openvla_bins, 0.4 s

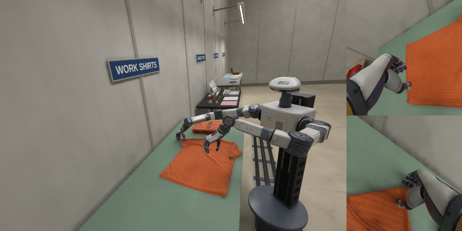R 82 250 1614, 17 94 29, -84 -2 55, 51, tips 15 14 125, 21 81 126, 4 79 125, -12 80 122, -28 85 109. L 250 216 1005, 11 94 33, 98 -5 -18, 40, tips 15 -19 124, 21 -74 125, 4 -74 125, -13 -75 122, -27 -77 109. Base. Camera 795, -11 -94 -33

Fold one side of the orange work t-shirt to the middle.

130 128 127 128 128 128 98 128 132 128 128 122 128 128 123 128 128 122 128 128 122 128 128 128 128 128 128 128 106 128 128 128 128 128 128 128 128 128 128 128 128 128 128 128 128 128 128
